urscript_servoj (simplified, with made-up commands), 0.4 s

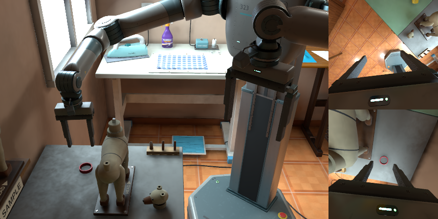R joints 68 45 -81 73 -101 80 -13, 679 -391 148, -2 2 -100, 65 -76 -3, 74. L joints 102 43 -88 102 -79 98 -119, 596 231 458, 0 0 -100, 0 -100 0, 128. Torso joints 838. Base. Camera 1258 498 920, -66 -54 -52, -64 77 0
right: servoj([1.1949, 0.7928, -1.4170, 1.2784, -1.7629, 1.3883, -0.2337])
right: rq_move(107)
left: servoj([1.7813, 0.7445, -1.5327, 1.7855, -1.3815, 1.7120, -2.0839])
left: rq_move(0)
set_torso([0.838])
set_base([0.000, 0.000, 0.0000])

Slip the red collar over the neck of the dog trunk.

right: servoj([1.0698, 0.7594, -1.4410, 1.1804, -1.8275, 1.2306, -0.2754])
set_base([0.000, 0.000, 0.0002])
